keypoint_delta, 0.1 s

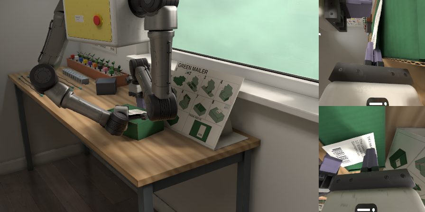R -97 534 1639, 1 100 3, 69 -3 72, 0. L -169 546 1566, 6 11 99, -10 99 -10, 0. Base. Camera 1421, -1 31 95, 100 3 0

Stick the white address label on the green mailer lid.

R499517502497500496503500502 L501500499500496501499505500
